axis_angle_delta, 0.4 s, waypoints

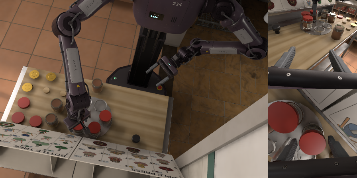R 581 -283 971, 0 0 -100, 77 -64 0, 72. L 268 32 1011, 66 -67 -34, -71 -71 0, 79. Base. Camera 953 -112 2227, -44 4 -90, -17 98 13

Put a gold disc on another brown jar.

right position: -2.2 0.0 5.1; rotation: 0.52 -0.44 -0.73 0.1
left position: 0.0 0.0 0.0
base: 0.0 0.0 0.0
